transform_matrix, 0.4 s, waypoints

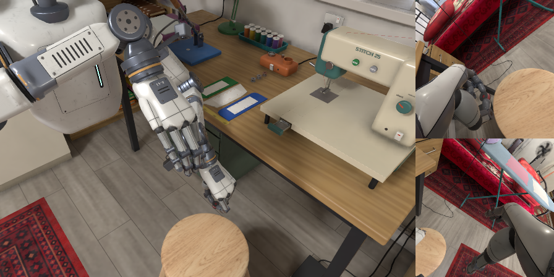R 451 40 998, 0 0 -100, 100 0 0, 96, tips 15 -12 123, 21 106 124, 4 106 125, -13 107 122, -28 104 102. L 423 170 660, 0 2 -100, -100 1 0, 7, tips 18 -31 107, 18 -61 109, 6 -45 63, -10 -42 56, -22 -42 51. Camera 788 -188 1377, -56 50 -67, 66 75 1
right matrix: 0.000 1.000 0.000 0.451 1.000 0.000 0.001 0.040 0.001 0.000 -1.000 0.998; gripper: 0.096; thumb: 0.015 -0.012 0.123; index: 0.021 0.106 0.124; middle: 0.004 0.106 0.125; ring: -0.013 0.107 0.122; little: -0.028 0.104 0.102
left matrix: -0.009 -1.000 0.005 0.423 -1.000 0.009 0.017 0.170 -0.018 -0.005 -1.000 0.660; gripper: 0.007; thumb: 0.018 -0.031 0.107; index: 0.018 -0.061 0.109; middle: 0.006 -0.045 0.063; ring: -0.010 -0.042 0.056; little: -0.022 -0.042 0.051

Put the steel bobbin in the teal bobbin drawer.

right matrix: 0.000 1.000 0.000 0.451 1.000 0.000 0.000 0.040 0.000 0.000 -1.000 0.998
left matrix: 0.000 -1.000 0.005 0.425 -1.000 0.000 0.017 0.217 -0.017 -0.005 -1.000 0.797; gripper: 0.000; thumb: 0.018 -0.033 0.104; index: 0.019 -0.055 0.105; little: -0.021 -0.041 0.052
